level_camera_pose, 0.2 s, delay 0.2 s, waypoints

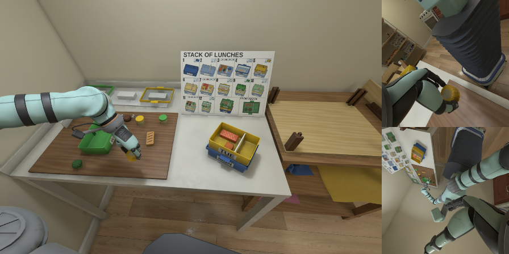R 458 -59 -125, -69 -41 59, -58 80 -13, 81, tips 13 -10 103, 18 89 104, 3 90 105. L -211 448 281, -13 99 5, -89 -14 43, 20, tips 14 -17 104, 13 -61 105, 5 -38 52. Base. Head 16 42. Camera 571, -3 75 66, 100 3 0
R614485219431459559442580487081t500500500i500500500m500500500 L447612320487599505411486543020t500500500i500500500m500500500 B500500500 E500500

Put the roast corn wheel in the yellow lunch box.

R614485219431459559442580488081 L461611324487599504407486533005t501487497i501513497
